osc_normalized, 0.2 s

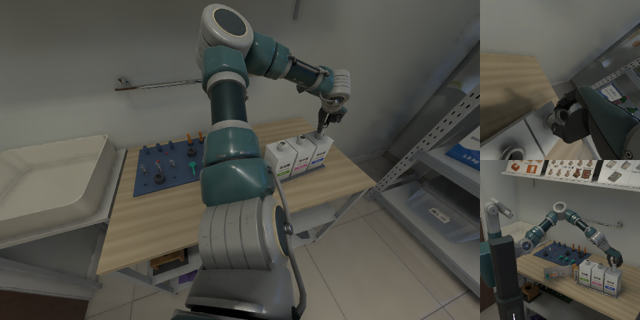R -210 -661 202, -5 -3 -100, -56 -83 5, 20, tips 14 28 124, 23 62 125, 6 64 125, -10 43 56, -22 42 51. Base. Head -84 45. Camera 58 -87 566, 7 -70 -71, -99 -10 0

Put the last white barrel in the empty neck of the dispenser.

[0.001, -0.003, -0.064, 0.000, 0.000, 0.000, 0.90, 0.000, 0.000, 0.000, 0.000, 0.000, 0.000, 0.000, 0.000, 0.000, 0.000, 0.000, 0.000, 0.000, 0.000, 0.000, 0.000, 0.000, 0.000, 0.000, 0.000]
